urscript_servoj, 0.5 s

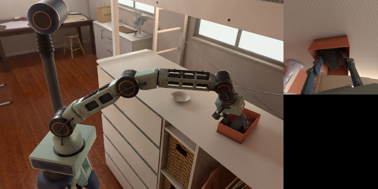R joints -7 49 -5 42 22 64 118, 790 135 47, 42 30 -86, -82 52 -23, 66. Torso joints 435. Camera 506 -723 672, -15 84 -52, 98 18 2
servoj([-0.1146, 0.8478, -0.0930, 0.7250, 0.3801, 1.1147, 2.0517])
rq_move(133)
set_torso([0.435])

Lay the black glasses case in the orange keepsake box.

servoj([-0.0865, 0.7527, -0.0992, 0.7045, 0.3776, 1.2311, 2.0571])
rq_move(80)
